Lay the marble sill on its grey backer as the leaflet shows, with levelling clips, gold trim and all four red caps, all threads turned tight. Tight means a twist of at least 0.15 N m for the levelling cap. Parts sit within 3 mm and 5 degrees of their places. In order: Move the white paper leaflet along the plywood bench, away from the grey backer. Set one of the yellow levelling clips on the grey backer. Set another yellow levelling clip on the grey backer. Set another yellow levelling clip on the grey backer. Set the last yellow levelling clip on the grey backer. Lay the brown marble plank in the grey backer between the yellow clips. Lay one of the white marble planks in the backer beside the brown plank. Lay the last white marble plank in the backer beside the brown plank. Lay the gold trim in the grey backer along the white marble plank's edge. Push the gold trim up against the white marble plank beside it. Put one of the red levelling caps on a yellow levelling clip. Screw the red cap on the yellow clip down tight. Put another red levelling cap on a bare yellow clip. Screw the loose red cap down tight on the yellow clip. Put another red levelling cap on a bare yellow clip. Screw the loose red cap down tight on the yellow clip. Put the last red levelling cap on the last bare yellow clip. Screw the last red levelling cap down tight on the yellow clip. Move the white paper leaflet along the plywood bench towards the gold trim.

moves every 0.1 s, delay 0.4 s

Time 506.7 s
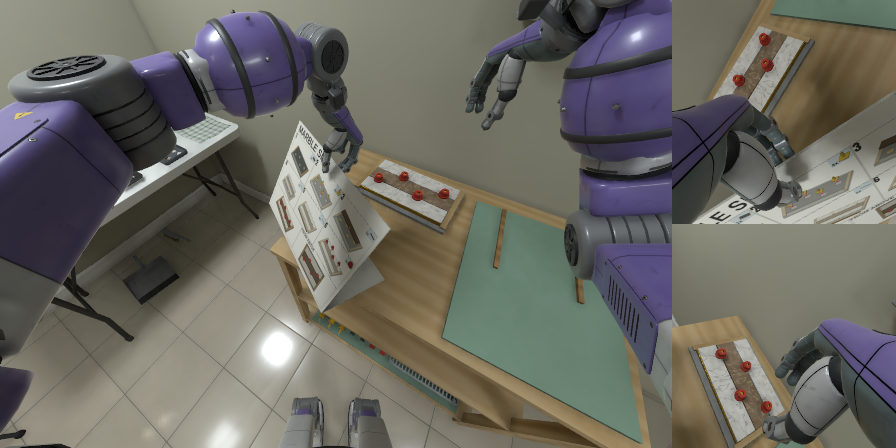C554 R565548346500600500500500600042t515518624i524576626m506576625r490540566e591558284 L499583350463591480420458456023t515471625i523432625m506434625r490460566e441528302 E501553

Lt500495500m500505500
Lt500495500i500505500m500505500
Lt500500499i500507500m500505500
Li500507499m500505500
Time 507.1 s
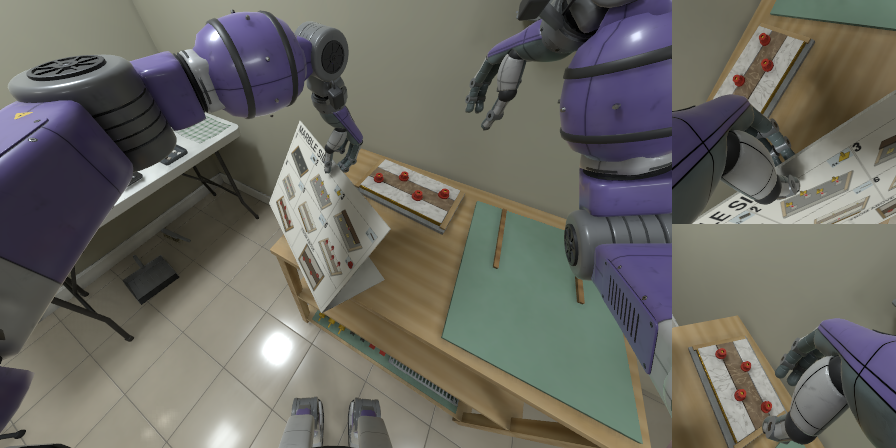C554 R565548346500600500500500600042t515518624i524576626m506576625r490540566e591558284 L499583350463591480420458456010t515465625i523437625m506441625r490460566e441528302 E501553

Li500506500
Lt500492498i500503499m500503498
Lt502478492i498508496m500508494r500500498
Lt504467485i497513493m499513491r500500497
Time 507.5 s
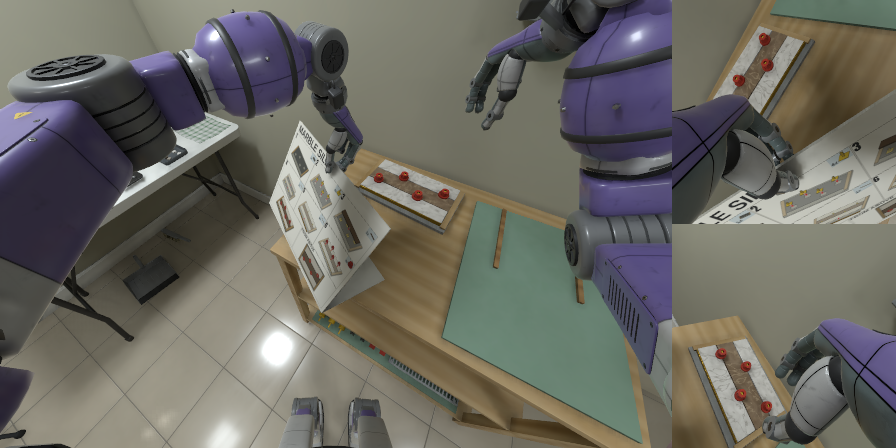C554 R565548346500600500500500600042t515518624i524576626m506576625r490540566e591558284 L499583350463591480420458456003t515463625i524443626m506446626r490460566e441528302 E501553

Lt504467483i496515492m498516490
L498498499r500500497
L495494497500500501500r500500497
L492490496i501516493
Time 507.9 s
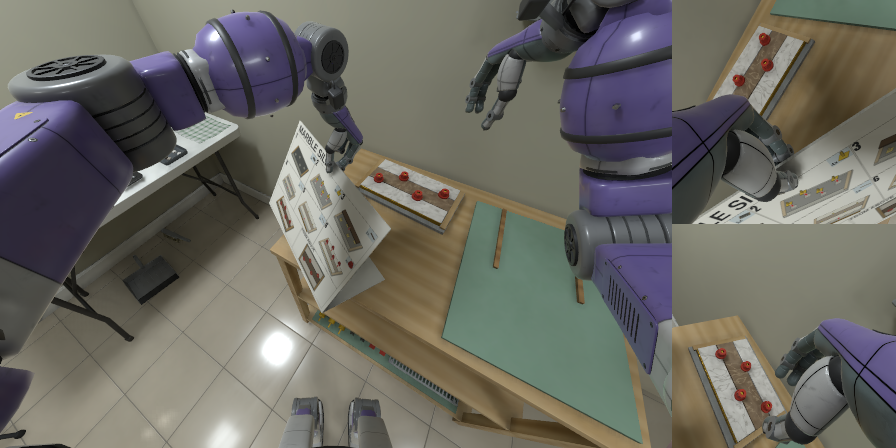C554 R565548346500600500500500600042t515518624i524576626m506576625r490540566e591558284 L499583350463591480420458456000t515460624i523447625m507447625r490460565e441528302 E501553

L491488495r500499497
L492487495
L493483496
L495479495500499500500t504469484i502516492r500499498
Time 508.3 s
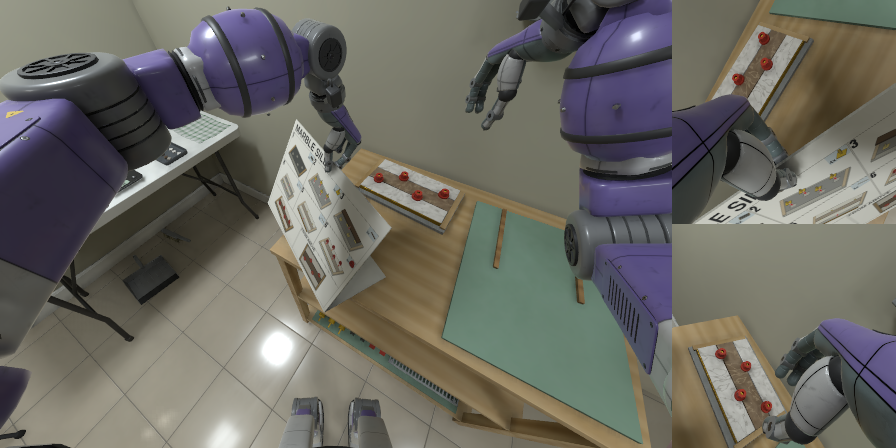C554 R565548346500600500500500600042t515518624i524576626m506576625r490540566e591558284 L497582349463591480421458457000t515459624i518447624m507448625r490460561e440528302 E501553

L499476494500497500500
L506479491500494501500
L517487488500490501500t501468483i498514493r500499498
L527494486499488500500i498513494e513492502
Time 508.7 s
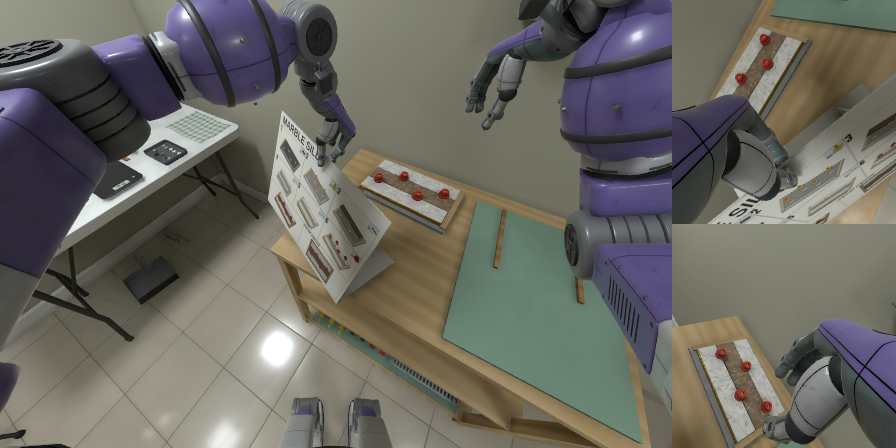C554 R565548346500600500500500600042t515518624i524576626m506576625r490540566e591558284 L494575347463591480420458456000t515460624i518448624m506448624r490459558e436525301 E501553

L531498485500486500500e516493503
L533499484500485500500e519494503
L533500484500485500500i496512494e520496503
L532498484500485500500e521495502
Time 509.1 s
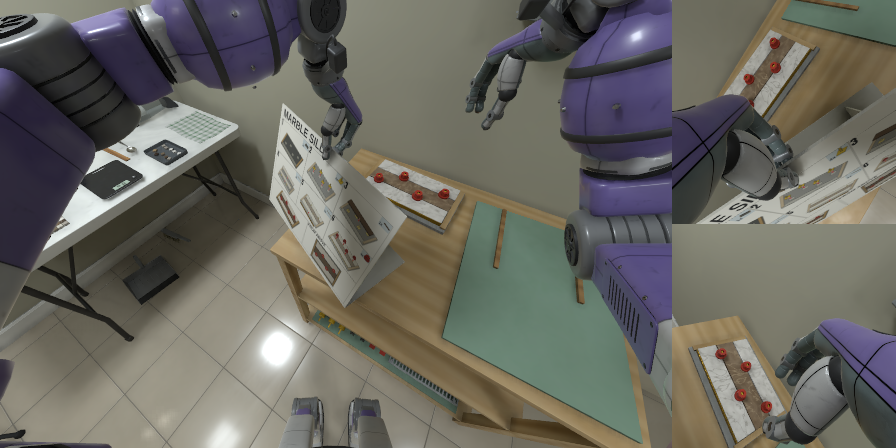C554 R565548346500600500500500600042t515518624i524576626m506576625r490540566e591558284 L497569344464591477425458449000t517460624i522448624m507448624r490458557e436521301 E501553

L532500484500485500500e522496501
L528499487500487500500
L522500489500490500500
L514500492500493500500
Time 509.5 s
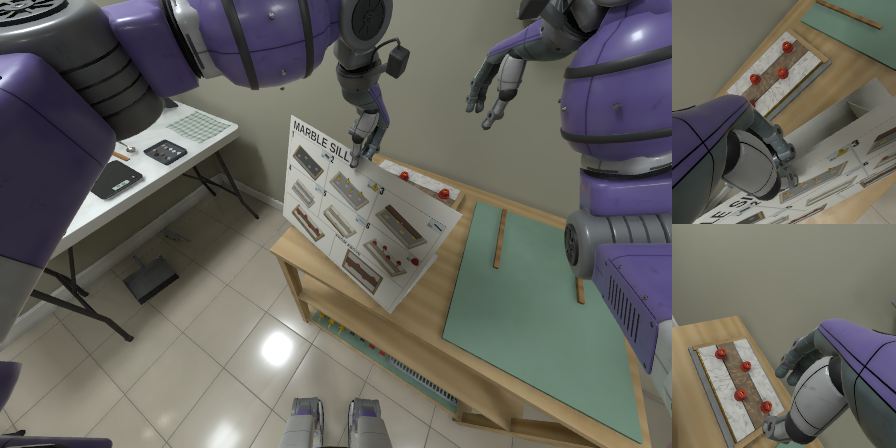C554 R565548346500600500500500600042t515518624i524576626m506576625r490540566e591558284 L513568336471591469439458433000t516460624i524448624m507448625r490457555e443518302 E501553

L506499496
hold
hold
L500506501500502500500
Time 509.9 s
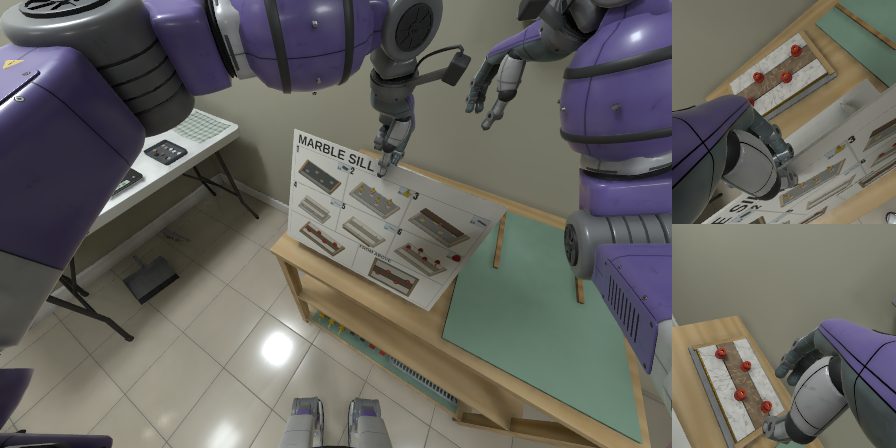C554 R565548346500600500500500600042t515518624i524576626m506576625r490540566e591558284 L524568331477591465452458423000t516460624i523447624m507448625r490457555e452517303 E501553

L501512501500503499500
L501515501499503499500
L500514501499504500500
L501515501500504500500
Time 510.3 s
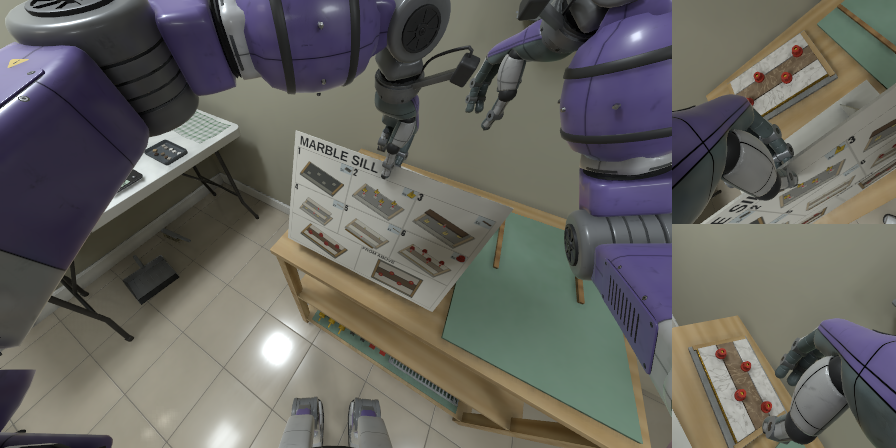C554 R565548346500600500500500600042t515518624i524576626m506576625r490540566e591558284 L525568330477591464453458422000t516460624i523447624m507448624r490457555e453517303 E501553

L501514502500503500500
L503510504
L504507506
L505508507
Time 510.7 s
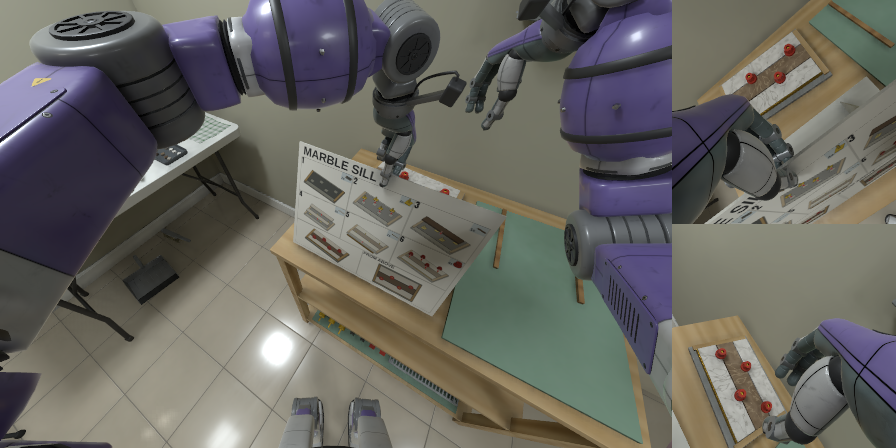C554 R565548346500600500500500600042t515518624i524576626m506576625r490540566e591558284 L525574331476591465449458425000t516460624i523447624m507448625r490457555e453521303 E501553

L505508507
L504508506
L504508506
L504509506
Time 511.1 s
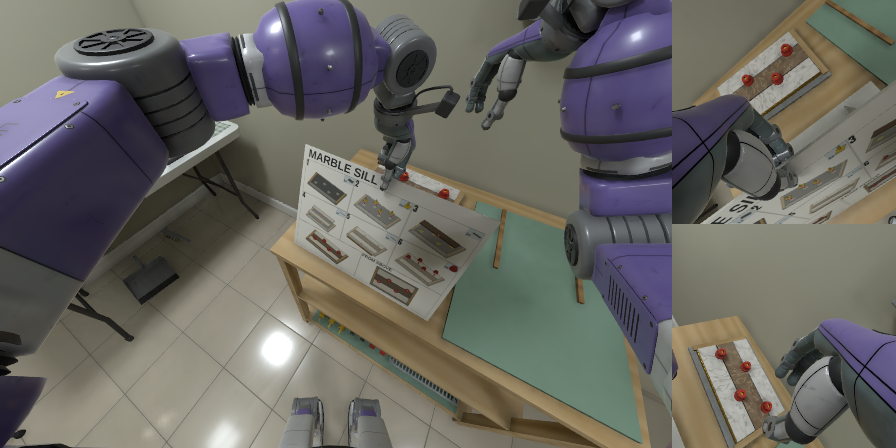C554 R565548346500600500500500600042t515518624i524576626m506576625r490540566e591558284 L526579333476591466447458426000t516460624i523447624m507448624r490457555e455524303 E501553

L503509506
L501507503
L500502501
Lt502469484m498517490
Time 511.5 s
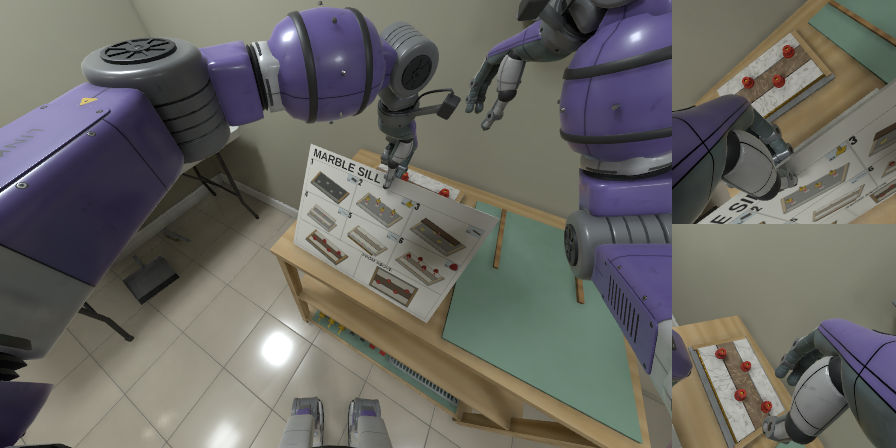C554 R565548346500600500500500600042t515518624i524576626m506576625r490540566e591558284 L529581337476591465447458426000t516459624i523447624m507448624r490457555e459525303 E501553

hold
L500501500t501476489i498510496m498513492
Lt501492497i499503499m501505498
Lt500501500i500499500m501500500
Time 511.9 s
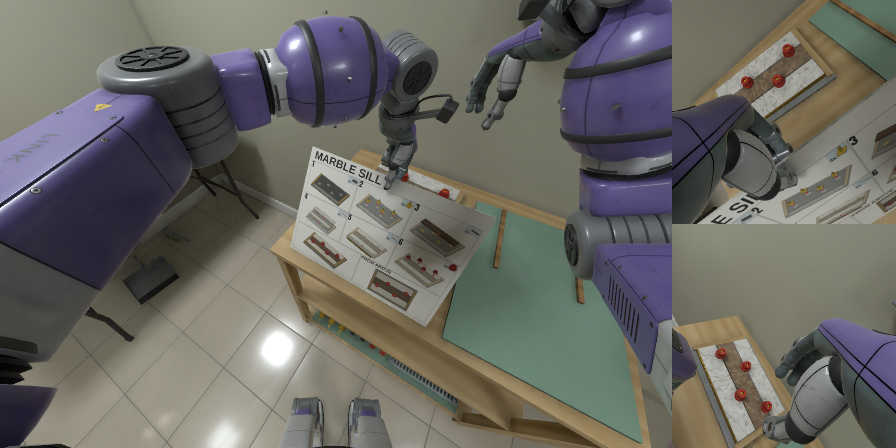C554 R565548346500600500500500600042t515518624i524576626m506576625r490540566e591558284 L529583338476591465447458426000t516459624i523447624m507448625r490457555e461527303 E501553

Li500499500m499499500
Lt500501500i500498500m500498500
Lt500501500i500497500m500497500
Lt500505500i500494500m499492500r500501502
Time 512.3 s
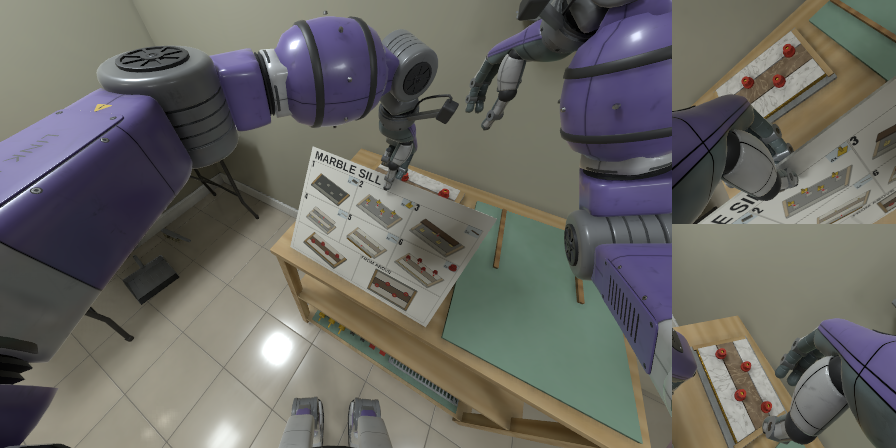C554 R565548346500600500500500600042t515518624i524576626m506576625r490540566e591558284 L529583338476591465447458426000t516460624i523446625m508448625r490457555e461527303 E501553

Lt499512500i500488501m499488500r500501505
Lt499513500i500488501m499487500r500503506
Lt500509500r500502506
Lr500501505
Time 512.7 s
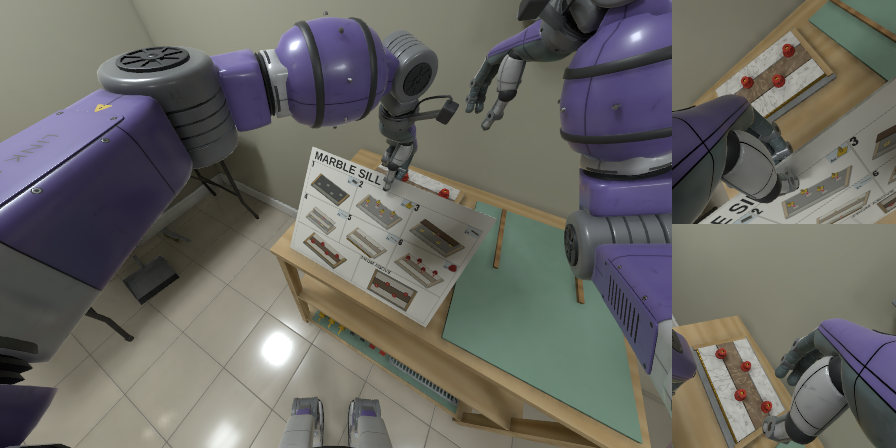C554 R565548346500600500500500600042t515518624i524576626m506576625r490540566e591558284 L529583338476591465447458426003t516463624i523444625m508445625r490457555e461527303 E501553

Lt500501500r500500504
L501498500
L503491503
L505483506r500500501
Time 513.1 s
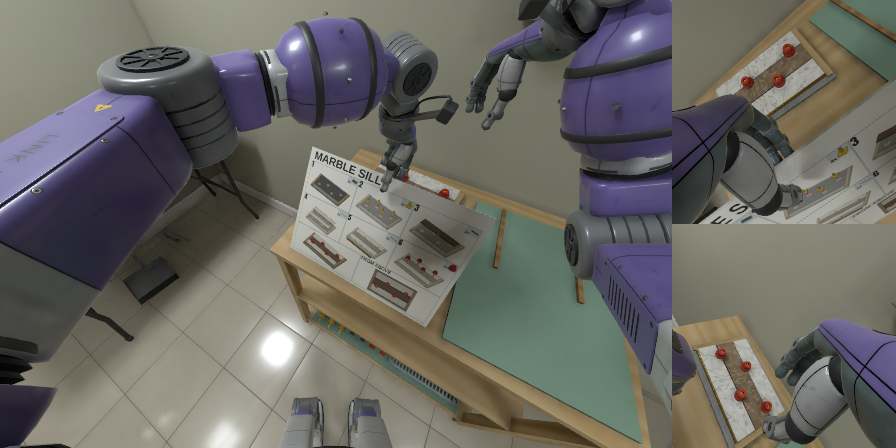C554 R565548346500600500500500600042t515518624i524576626m506576625r490540566e591558284 L529584338476591465447458426029t515475624i523431626m507431625r490460562e461527303 E501553

L506479508e510486498
L506479508
L506479508
L505481507
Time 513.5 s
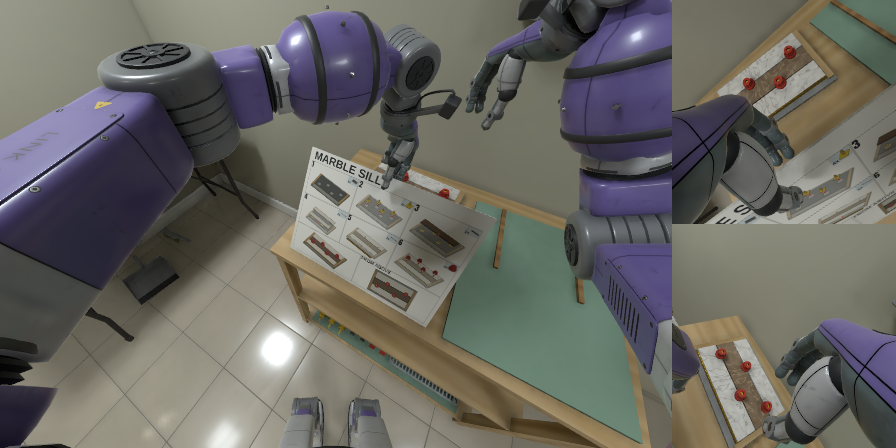C554 R565548346500600500500500600042t515518624i524576626m506576625r490540566e591558284 L530581339476591465447458426030t515476624i523431626m507431625r490460565e462526303 E501553

L503489504
hold
L500500500
hold
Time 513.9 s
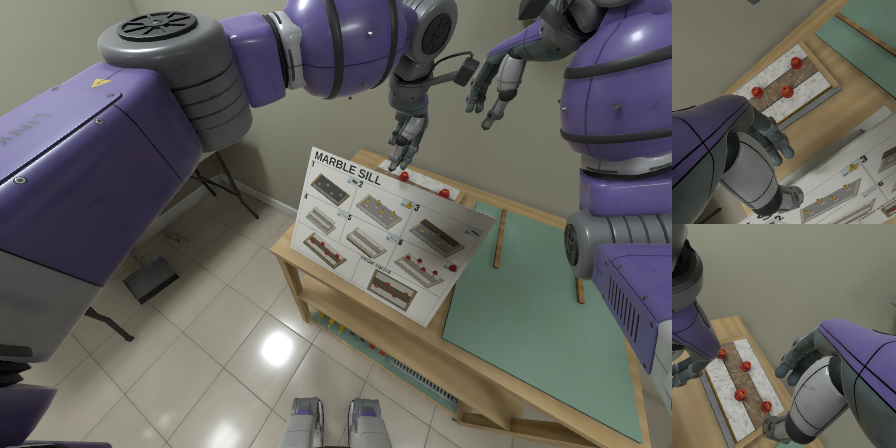C554 R565548346500600500500500600042t515518624i524576626m506576625r490540566e591558284 L533572342476591465447458426030t515476624i523431626m507431625r490460566e467521302 E501553

hold
hold
hold
hold
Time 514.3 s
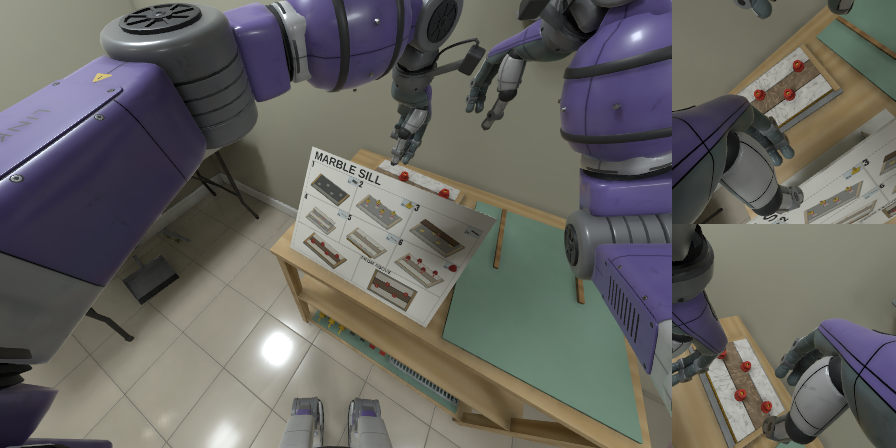C554 R565548346500600500500500600042t515518624i524576626m506576625r490540566e591558284 L533570343476591465447458426030t515476624i523431626m507431625r490460566e469520302 E501553

hold
hold
hold
hold
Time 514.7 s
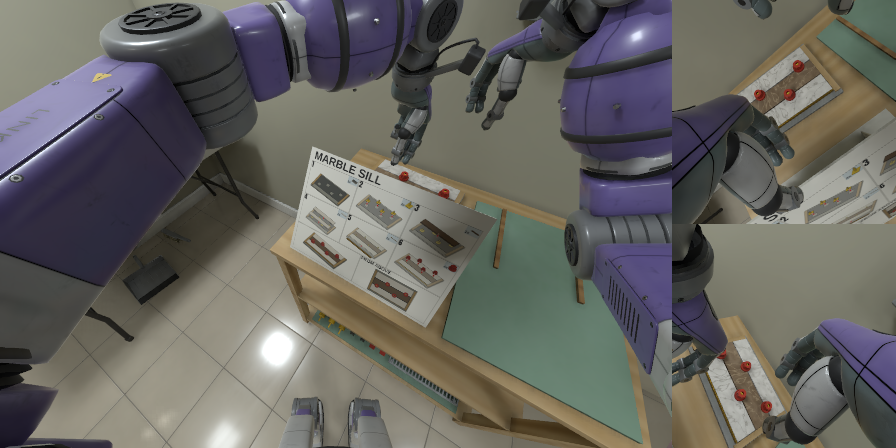C554 R565548346500600500500500600042t515518624i524576626m506576625r490540566e591558284 L533570343476591465447458426030t515476624i523431626m507431625r490460566e469520302 E501553

done
